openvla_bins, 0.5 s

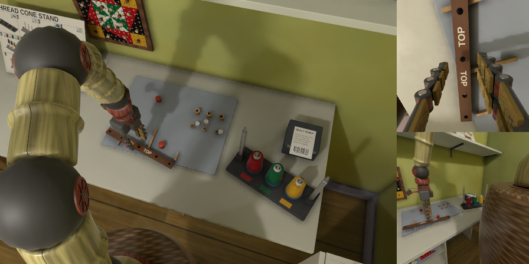R -226 30 1168, 5 48 87, 52 -76 39, 44. Base. Camera 1931, -4 -49 -87

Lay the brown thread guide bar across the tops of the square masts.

130 143 156 128 127 127 86 128 128 128
